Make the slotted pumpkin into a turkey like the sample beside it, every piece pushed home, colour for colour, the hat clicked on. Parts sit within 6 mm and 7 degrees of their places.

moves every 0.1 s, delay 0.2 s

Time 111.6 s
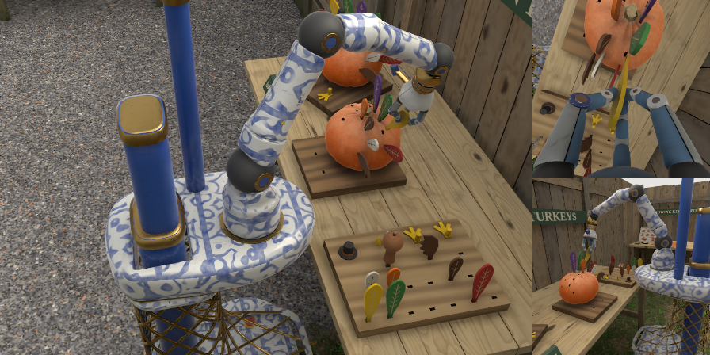C543 R591736562490593535599505514002t500488646i507503645m496505643e526650515

hold
hold
hold
hold
R498503500
R496506499
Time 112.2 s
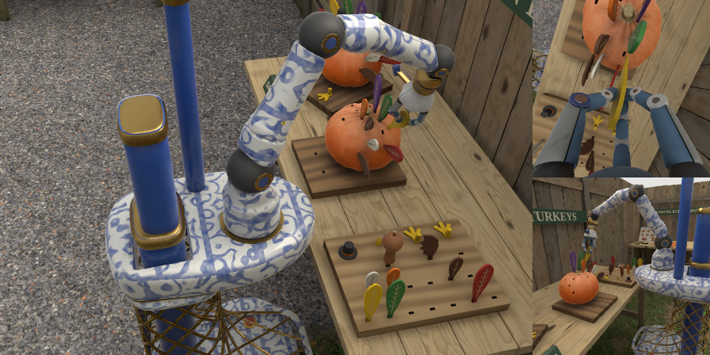C543 R592737562491593536599505512002t500488646i507503645m496504643e526650515

R495506499
R495506500t499519489i494490495m511483487
R496506502
R498505504
R499505504
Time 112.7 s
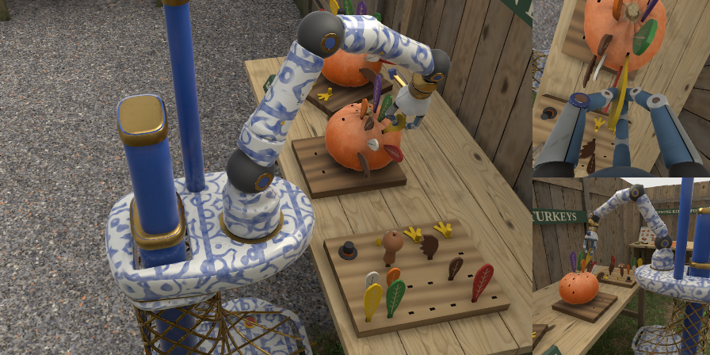C543 R589740562491593536599505512002t500488646i507503645m496504643e525649515

R499505504
R499504504
R500503503
R500501502
hold
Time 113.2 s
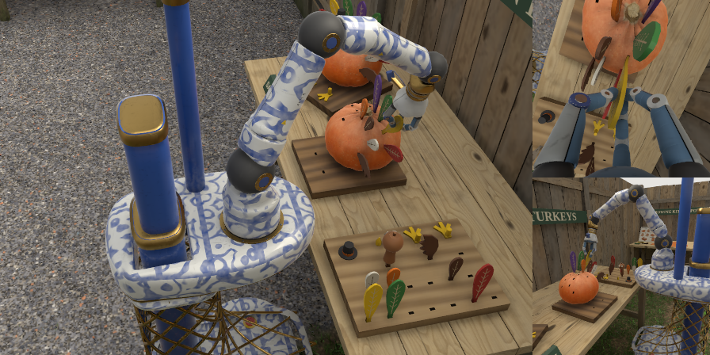C543 R589742564491593536599506512002t500488646i507503645m496504643e526650516

hold
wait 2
R499503503
R498507506
R498509508
R498509508500499500500
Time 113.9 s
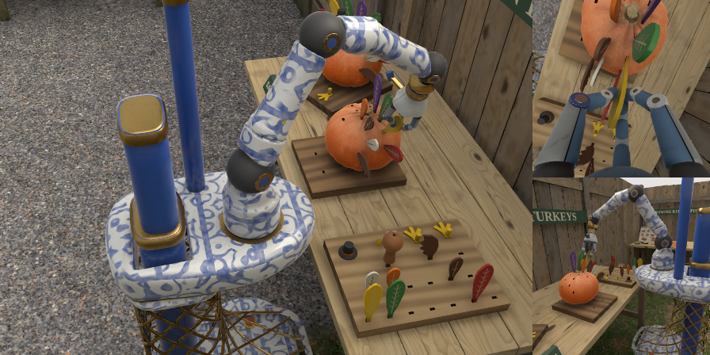C543 R589743565491593536599505512002t500488646i507503645m496504643e526650516

R499508507
R499507506
R499504504
hold
hold
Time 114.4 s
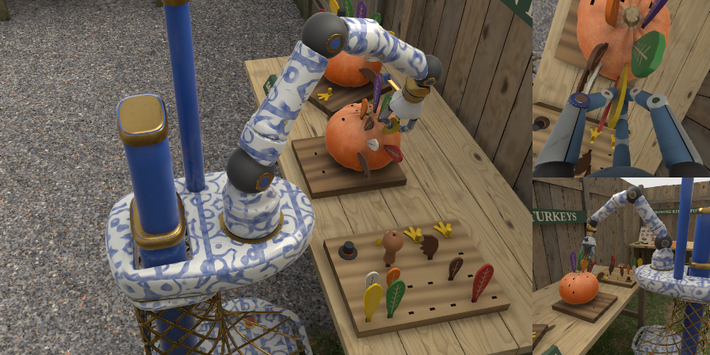C543 R588748569490593536599506513002t500488646i507503645m496504643e528652519

Rt499520488
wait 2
R500501500t500510495i497495498m507493495
Rt500499500i499500500m501500500
Ri501500500m499500500
Rt500499500i501501500m498500500
Rt500499499i502501499m498501499
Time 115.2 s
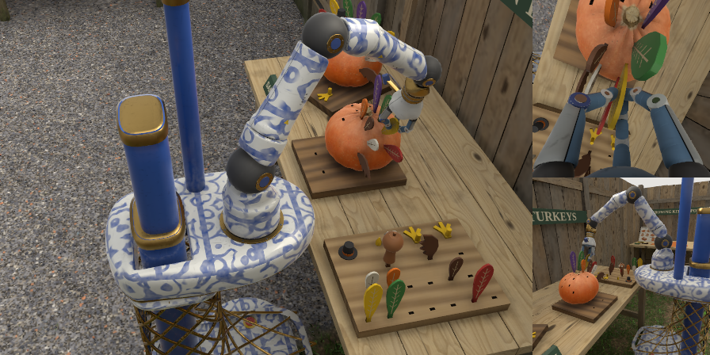C543 R588748569490593536599505513003t500487646i508504646m495505643e528652519

R500499500t500498500i502501500m498501500
R501493496t500491499i511506500m489505501
R502485491t500486500i515509501m483508503
R503478486t500483500i518511501m480510503
R504474484t500483501i517511501m481510502
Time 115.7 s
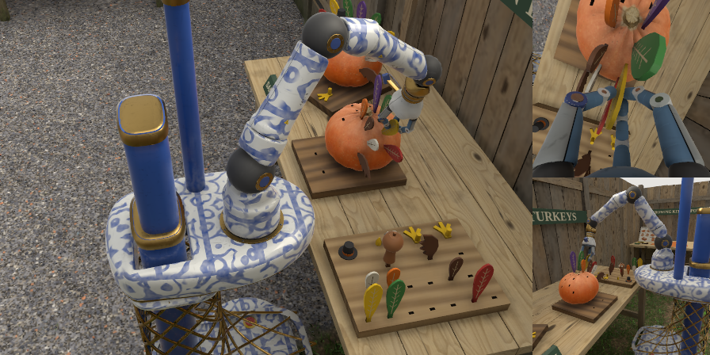C543 R588747569490593536599506513012t500482646i511506646m491507643e528652518

R503476484t500483500i517510500m482510501
R502481483499501500500t500484500i516509500m484509500
R501490477498505502500t500490500i511506500
R500498471496509505500
R499503468494512506500
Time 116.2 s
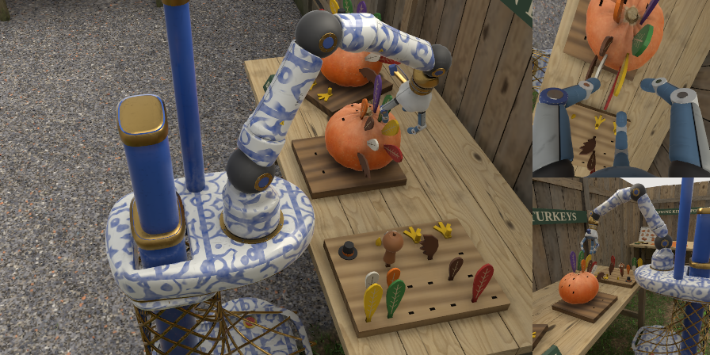C543 R590735560491593535599505512070t500455647i537521647m464521647e524648513

R498506469494515506500
R497507470493516506500
R498508472493515506500
R498508474493515506500
R498508475493515506500
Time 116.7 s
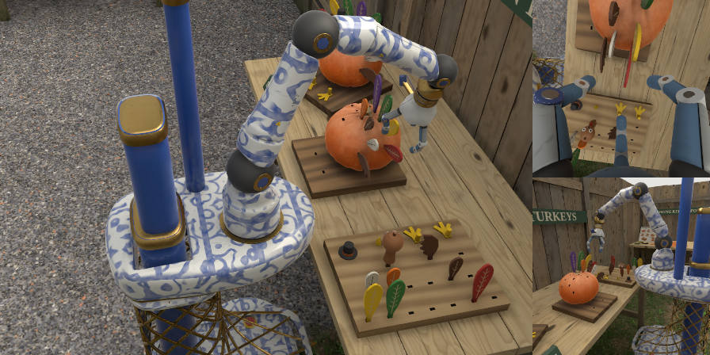C543 R589737543489595529598515487082t500451647i543524647m458525646e522647510

R498508476493515505500e501501504
R498508476492516505500
R498508477492516504500
R498509478493515504500
R497509478493516504500
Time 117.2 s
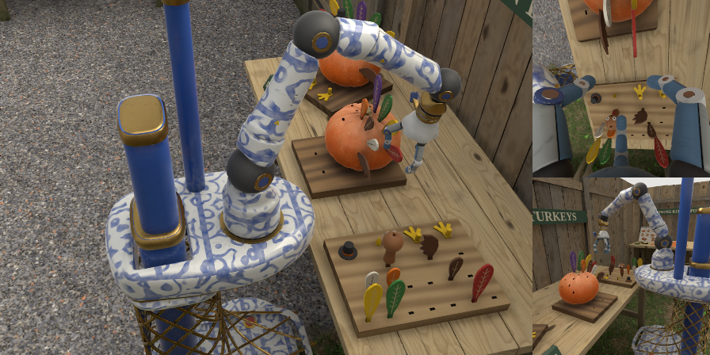C543 R588741529486597520587522457082t500451647i543524647m458525646e523647510

R498509477492516503500
R498509477492515503500
R497510478492516503500
R497511477492516503500
R498511476492515502500
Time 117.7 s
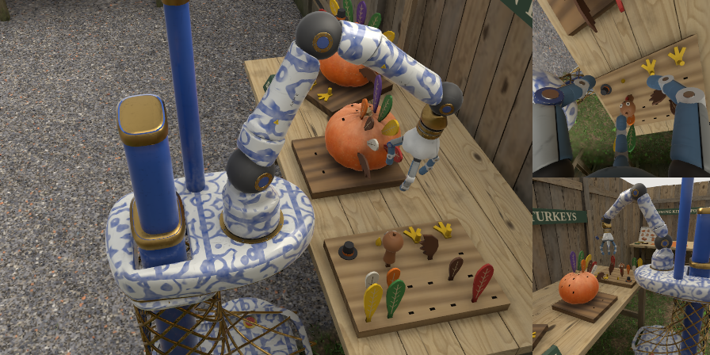C543 R586747516484598511569519430082t500451647i543524647m458525646e524648511

R498512476492516502500
R497513475492516502500
R496514473492516501500
R496516473492515501500
R496518473493514501500
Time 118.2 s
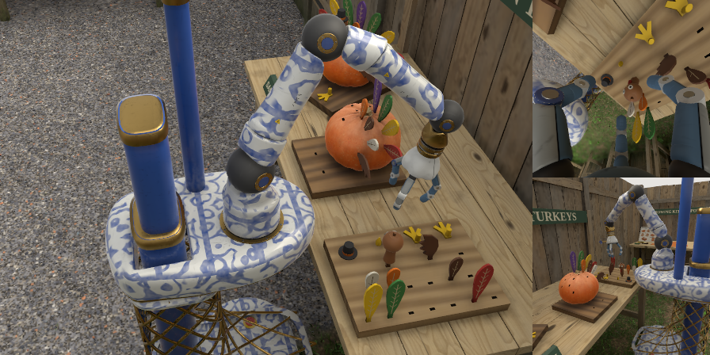C543 R585753503482598502543510410082t500451647i543524647m458525646e528650512

R496519475494511500500
R496517482496506500500
R496513490
R498507496
hold
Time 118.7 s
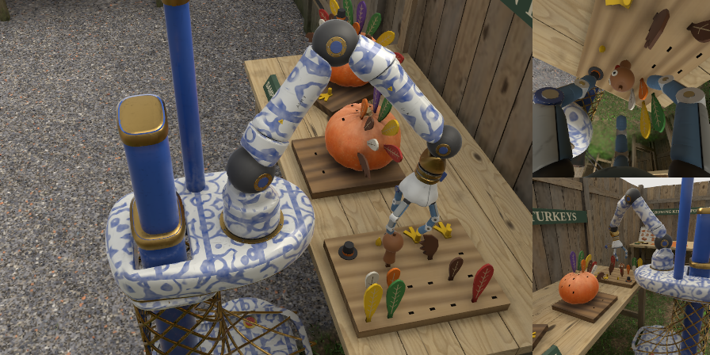C543 R583763489480598496521500402082t500451647i543524647m458525646e534654513

R500500500
hold
hold
R498509501t500506500i495497500m505497500
R496518502t500511500i490495500m510494500
R495523501t500512500i490494500m510494500
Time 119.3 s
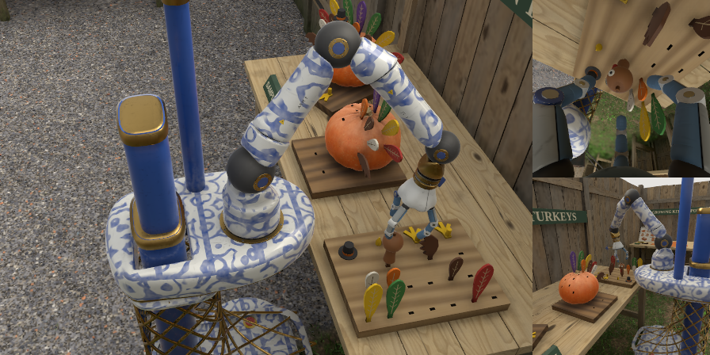C543 R582765488480598495522500402082t500451647i543524647m458525646e534654513

R495524499500500499500t500512500i489494500m510494500
R495521499t500504499i496497499m504497499
R497515499t500514496i483490494m517490495
R498507500t500503500i497498500m503498500
Rt500506499i492496498m507496498
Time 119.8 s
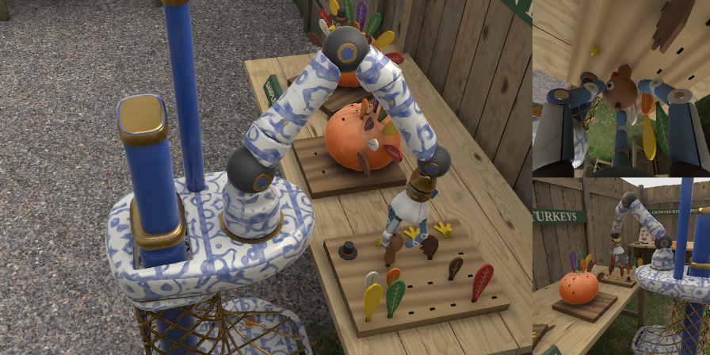C543 R580777489480598495522500402054t500466647i530518647m470518646e539658515

Rt500517494i480488492m521488491
Rt500525489i470483483m531482483
Rt500521491i474485487m527484487
R500500500t500518493i478487489m523486489
Rt500516494i480488491m521488491
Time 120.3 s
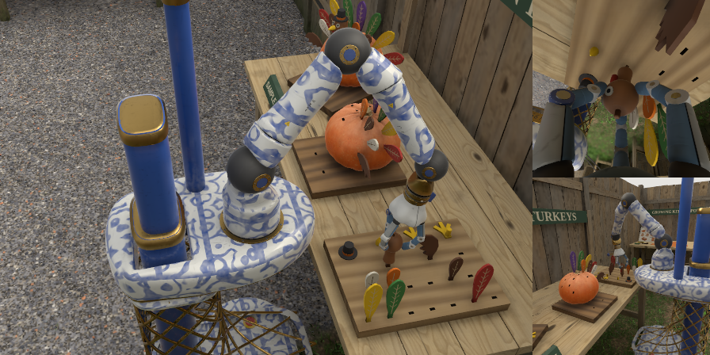C543 R579779488481598495522499402045t500470646i526515645m473516645e540659515

R500499500t500515495i481489492m520488492
R500494500t500514495i482489492m520489492
R500488500m519489492
R500481500t500514495i483490493
R500476500t500513495i484490493
R500475501
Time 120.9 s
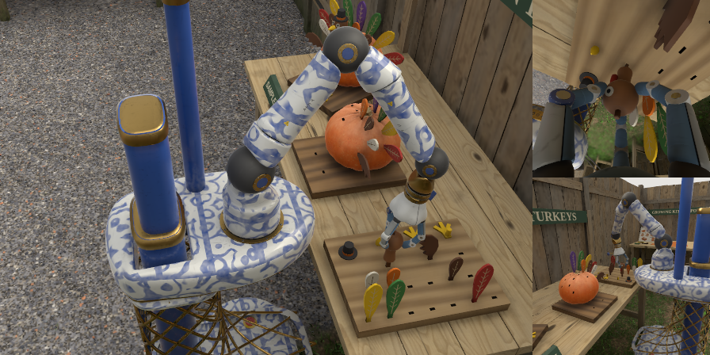C543 R579776488481598495522499402046t500469646i526515645m472516645e539658514

R500478500m518490493
R500487500
Rt500514495i483490493m519489492
hold
hold
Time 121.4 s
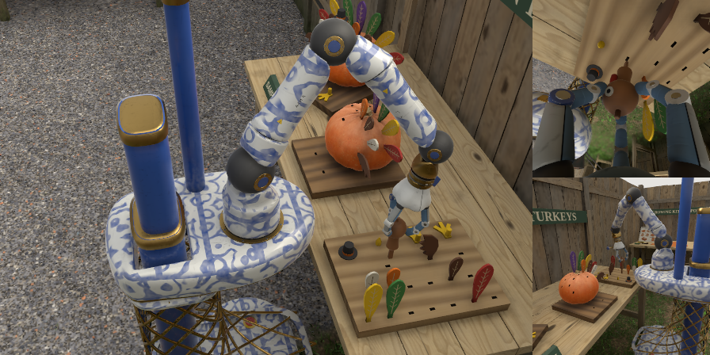C543 R579765488481598495522500402046t500469645i526515645m473516645e532652513

hold
R499490506500499500500
R497480513501497500500
R494475525501492499500
R492473535501487499500
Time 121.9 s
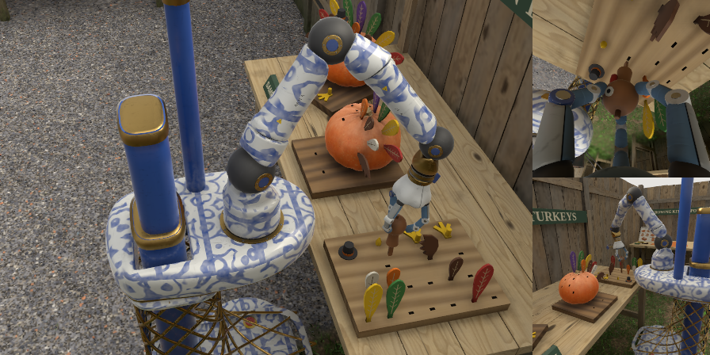C543 R579762490481598495523500403046t500469646i526515645m473516645e531652513

R491474541501484499500
R491477541501482499500
R491480539501482499500
R492481537501482499500
R492483536500482499500
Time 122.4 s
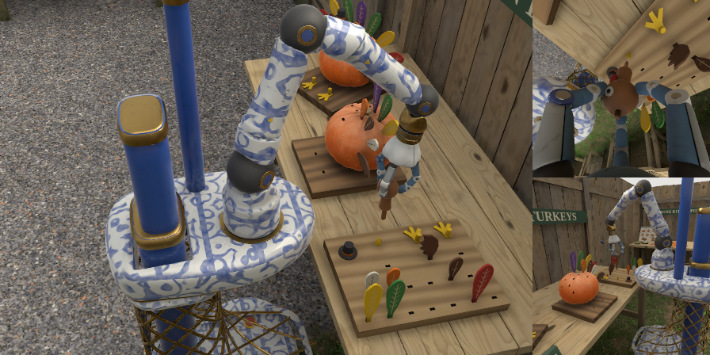C543 R575749510485599492549500413046t500469646i526515645m473516645e516645512

R492484536500482499500
R492485535501482500500
R492486534500482500500
R493487534500482500500
R493487535500482500500
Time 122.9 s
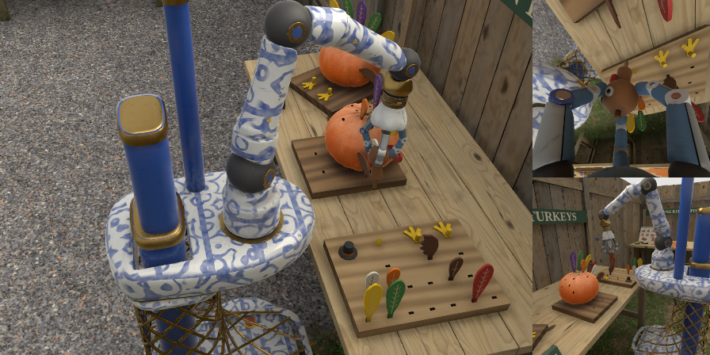C543 R570739530491599488575499434046t500469646i526515645m473516645e508642511

R492487534500482500500
R492488534499482500500e495503512
R492488535499482500500
R492488536499482500500
R492488536499482501500
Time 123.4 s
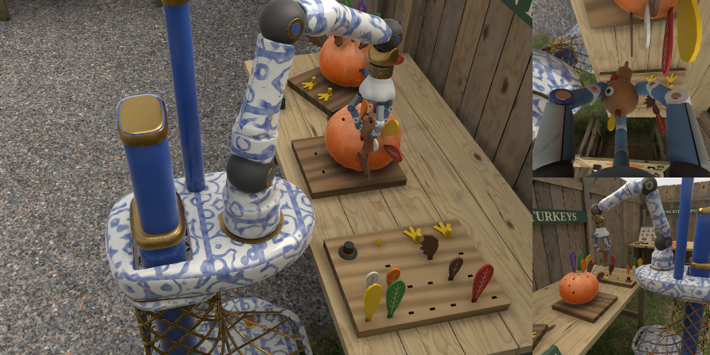C543 R566732549496599484593498464046t500469646i526515645m473516645e505643515

R492489538499482501500
R491490541498482501500
R490490543498482501500
R490490546498483501500
R490492547498484501500
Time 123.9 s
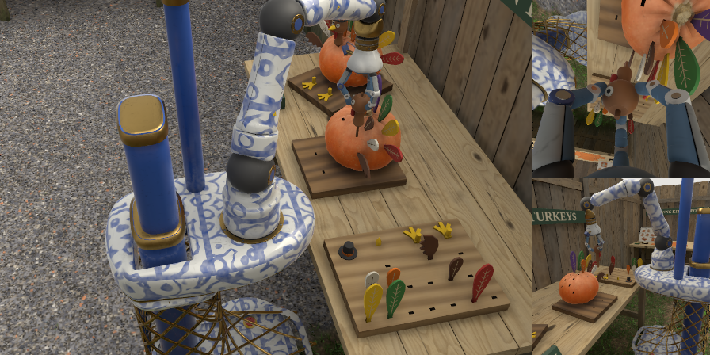C543 R561726570501598480600498498046t500469646i526515645m473516645e506646524

R491497543499488500500
R492501535500492500500
R495504522
R498507511
R500506504500500500500
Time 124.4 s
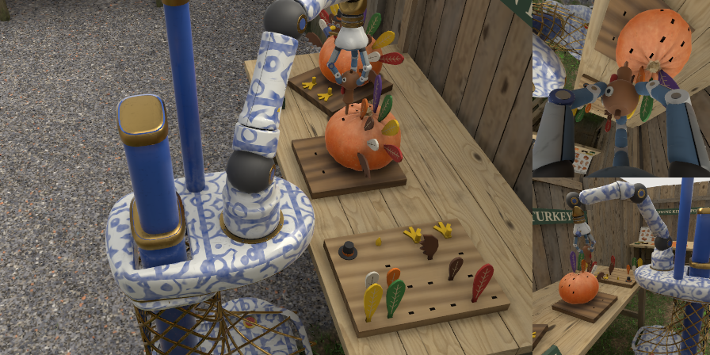C543 R556724593505597478598500521046t500469646i526515645m473516645e508654539

R500502501i483491493
R500500500
hold
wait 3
R500503501
R499507503
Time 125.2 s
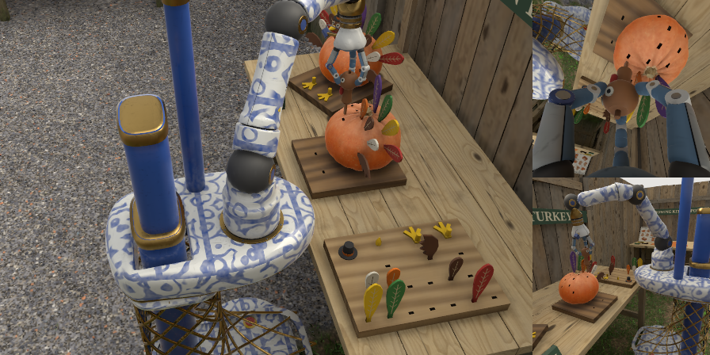C543 R556726595505597478598499522046t500469645i526515645m472516645e508656541

R499509503
R499509503
R500508502
R500507501
R500506500
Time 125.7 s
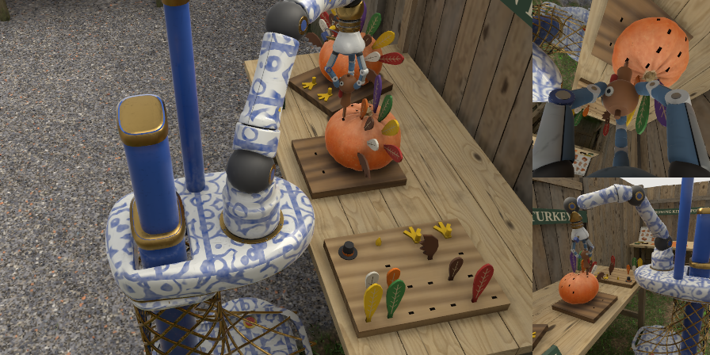C543 R556730596505597478598499521046t500469645i526515645m472516645e509657543

R500506500
R500505500
R500504499
hold
R500500500
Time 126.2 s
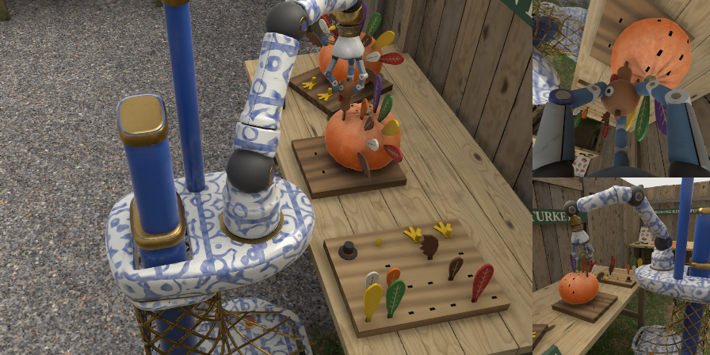C543 R556734596505597478598500522046t500469645i526515645m472516645e509658543

hold
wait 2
R500501500
R500505500
R500509500
R500510500
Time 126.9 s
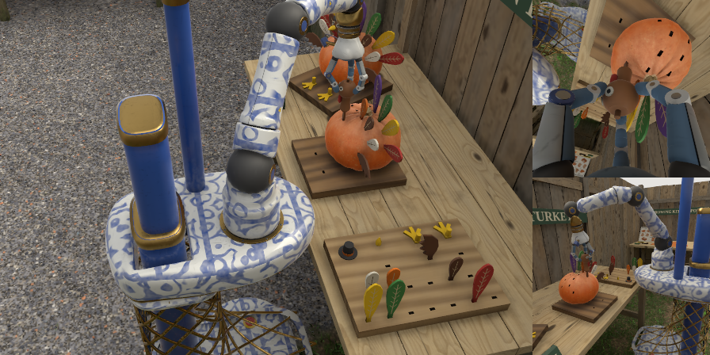C543 R556734596505597478598500522046t500469645i526515645m472516645e509658543

R500511499
R500511499
R500510500
R500506500
hold
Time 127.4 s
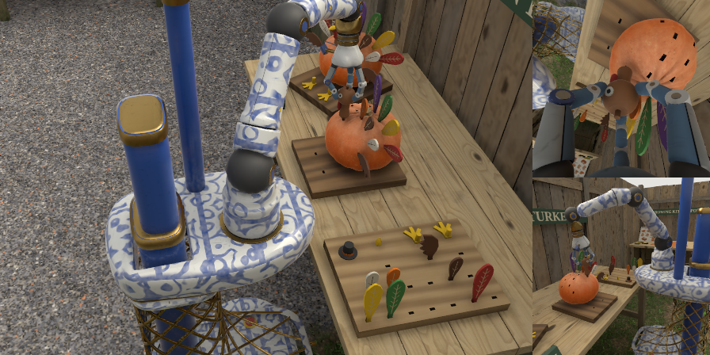C543 R556741596505597478598500522046t500469645i526515645m472516645e509659544

hold
Rt499514495m520489491
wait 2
R500500500t500507498i492495497m511494496
R500501500t500499500i499500500m500500501
Ri501500500m499500500
Rt500499500i501501500m499501500
Rt500498500i502501500m499501500
R500499500t500498500i502501500m498501500
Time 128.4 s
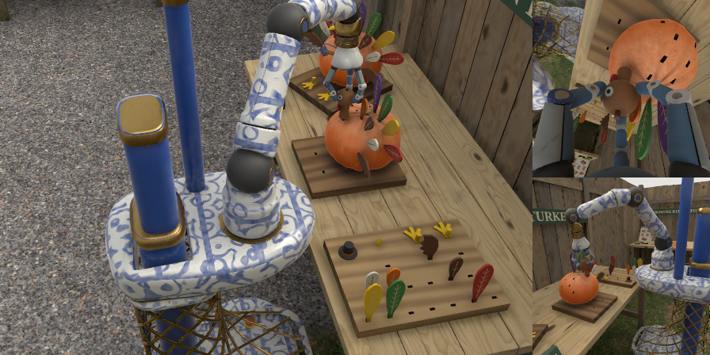C543 R556742596505597478598499522049t500467646i527516646m471517646e509659545

R500491501t500490500i508505500m492504500
R499482502t500491501i508505501
R499475502i507504501
R499473501m497502501
R501477496500501500500t500499500
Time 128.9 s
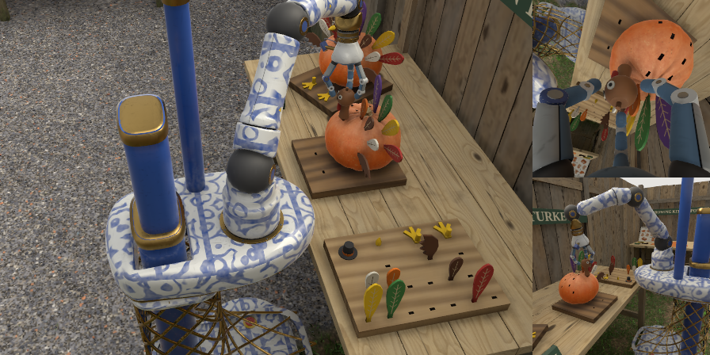C543 R556737597505597478598499522066t500458646i535521646m464520646e509659544

R503484488i501500500
R506493474501502500500
R508501462502504499500e492481475
R510508455503505499500
R510513453503506499500
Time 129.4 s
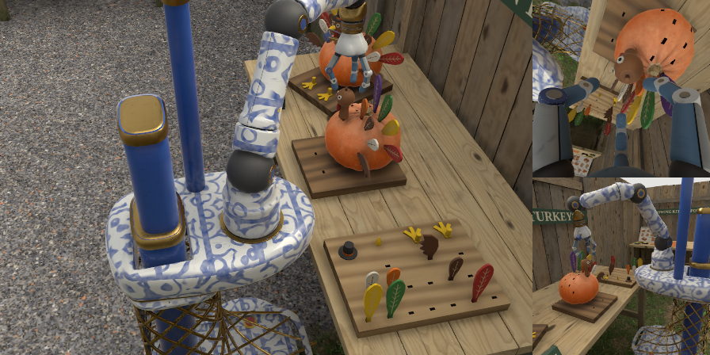C543 R557728591505598479598499520071t500457647i537522647m462522647e508654538

R511518452503507500500
R510521453503507500500
R509523454503508499500
R509524455503509499500
R509525456504508500500
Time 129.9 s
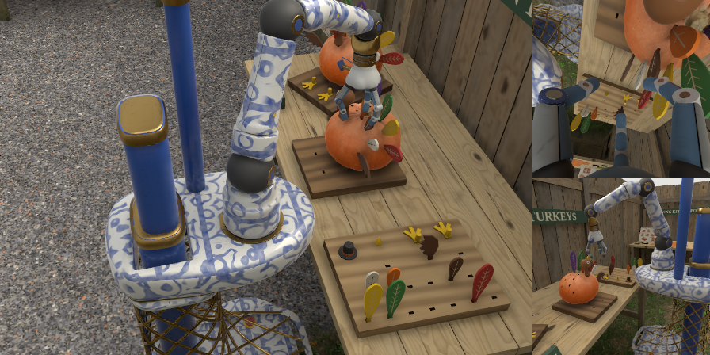C543 R563738563504599485600497507071t500457647i537522647m462522647e506646523

R510527457504508500500
R509529457503509500500
R509530459503509500500
R509531460504508500500
R508532460504508499500
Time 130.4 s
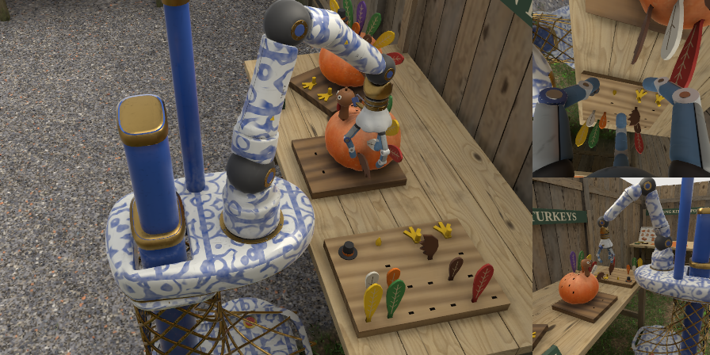C543 R568753540502600492599497490071t500457647i537522647m462522647e508643515

R508533461503507500500
R508535462503507500500
R508537464503507500500
R507537467502506500500
R506535472501504500500
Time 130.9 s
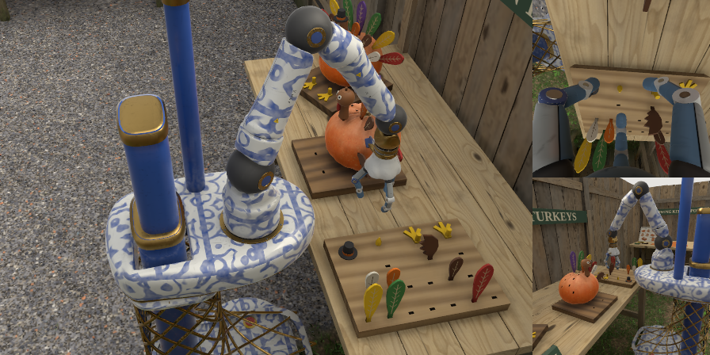C543 R573772518501600498597499475071t500457647i537522647m462522647e519646514

R505530478501502500500
R502522486
R501515494500501499500
R500507498
hold
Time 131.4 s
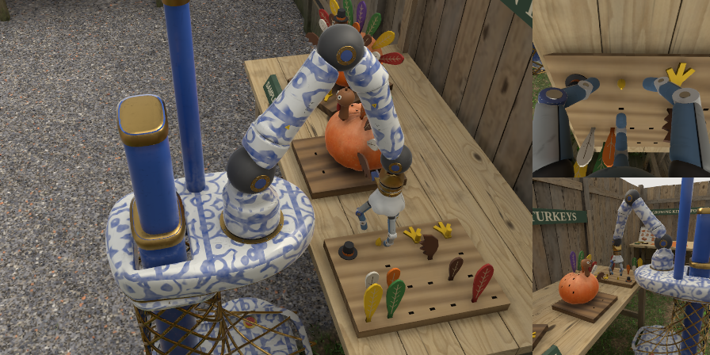C543 R575789506500600500595500470071t500457647i537522647m462522647e536655511

hold
hold
hold
R501511500t500505500i495497500m505497500
R501521500t500511500i490494500m510494500
R501521500t500512500i490494500m511494500
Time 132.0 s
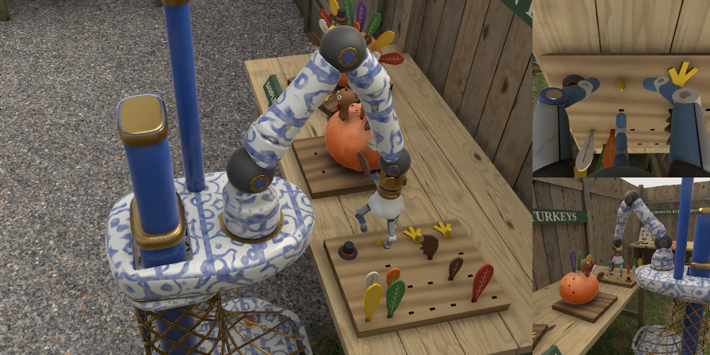C543 R575790506501600500595499470071t500457647i537522647m462522647e537655511

R500516500t500512500i489494500m511494500
R500509501t500512500i489494500m511494500
R500503500t500512500i489494500m511493500
Rt500512500i489494500m511493500
Rt500509500i492495500m509495500
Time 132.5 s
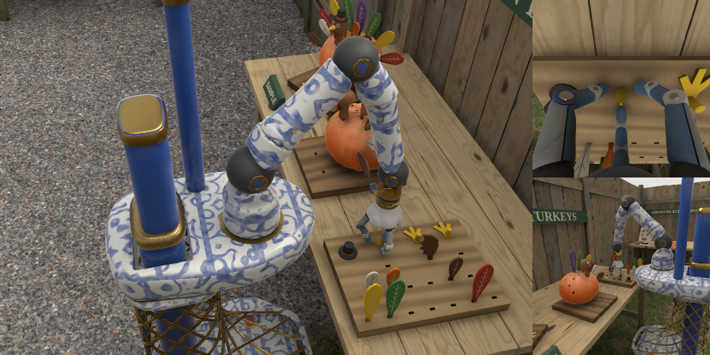C543 R576799506501600500595499470039t500473647i524514647m476514647e544661510

Rt500508497i489494495m511494495
Rt500502500i498498499m503499499
Rt500503499i496497498m505497498
Rt500512494i485491491m516491491
Rt500522487i473485481m527484480
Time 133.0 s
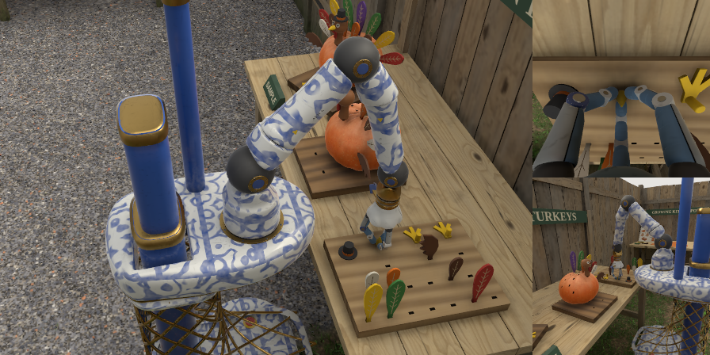C543 R576799506501600500595499470013t500486646i513507646m487507646e544661510

Rt500525484i470483476m530483476
Rt500523486i471484478m528484478
hold
Rt500522487i472485479m527485479
hold
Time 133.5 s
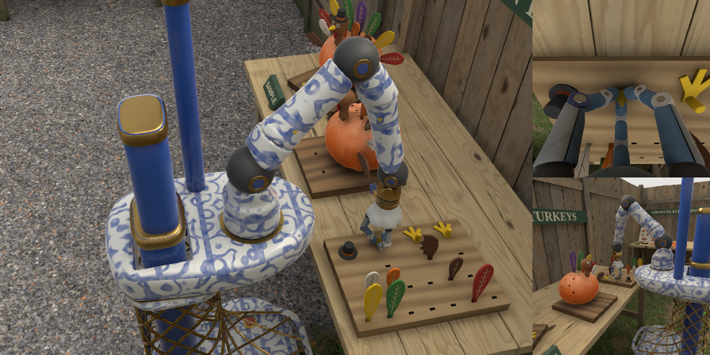C543 R576799506501600500595499470009t500488645i512506645m489506646e544661510

Rt500521487i473485480m526485480
R500499500
R500496500
R500491500
R500486500
R500482499e486490504
R500481500e485490504
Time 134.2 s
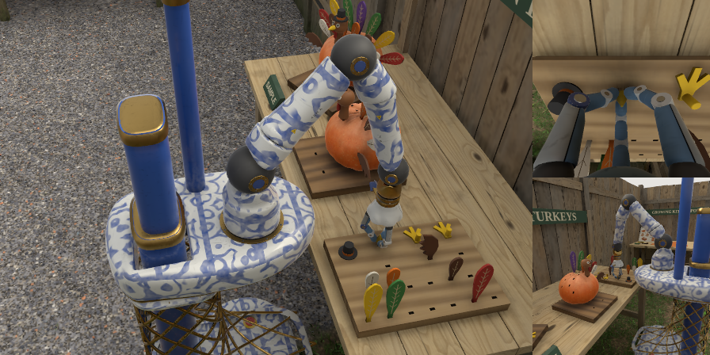C543 R576796506501600500595499470009t500488645i511506645m489506646e543660510

R500484500e487491502
R500491500e493495501
R500497500e498499501
Re500500501
hold
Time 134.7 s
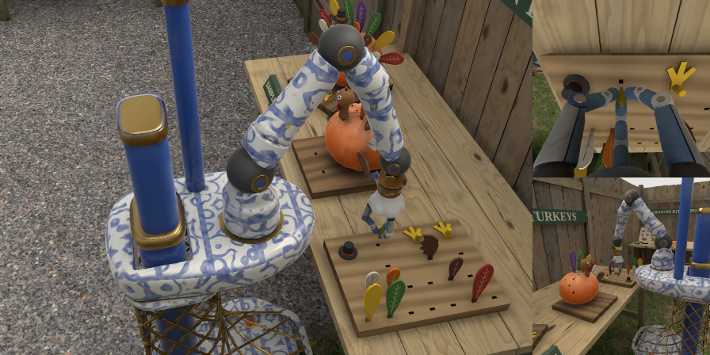C543 R576789506501600500595499470009t500488645i511506645m489506646e536655511

hold
R500490502
R501479505
R502469511
R503461517
R503456523500499501500
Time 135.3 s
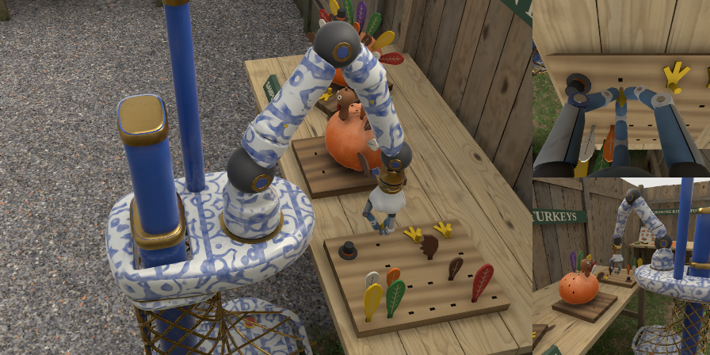C543 R576784507501600500595499470009t500488645i511506645m489506646e532653512

R503455526
R502456529500499499500
R501457531501497497500
R499462530502493493500
R498468527502489490500
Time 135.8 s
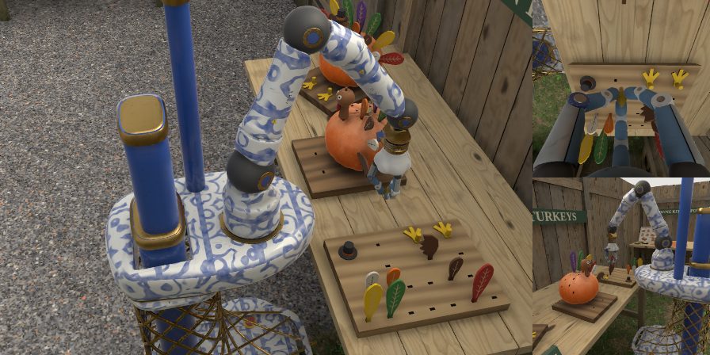C543 R577761520502600500596498471009t500488645i511506645m489506646e516644511

R497472524501487488500
R497475523501487487500
R496478522501487486500
R495479521500488486500
R495480520499488486500
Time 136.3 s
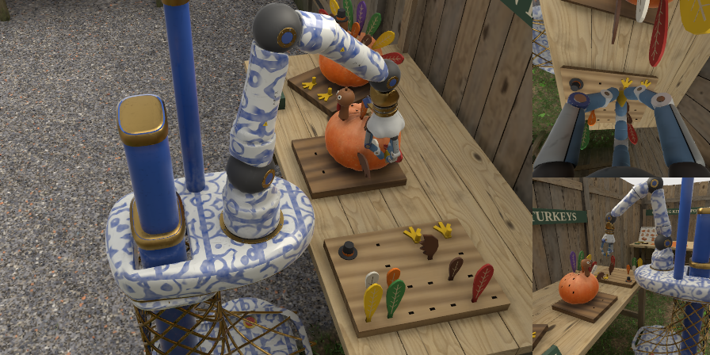C543 R576743534520598505597480489009t500488645i511506645m489506646e501639502

R495482520499488487500
R494483520498488487500
R493485520497488486500
R492486519497489485500
R492486519497489485500
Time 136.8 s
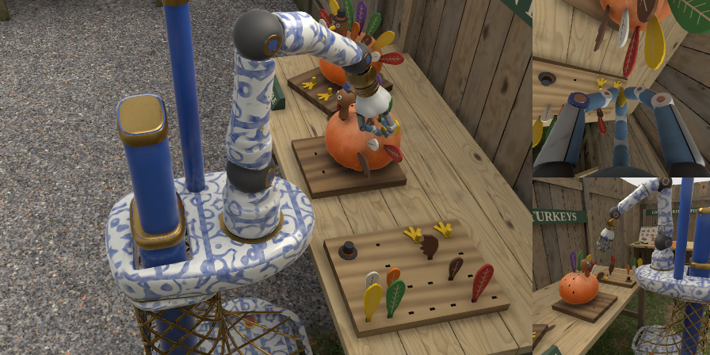C543 R574732546543589511589455512009t500488645i511506645m489506646e493638493

R491487519496489486500
R490489519495490486500
R490490519495490485500
R489491519494490485500
R488492519494491485500
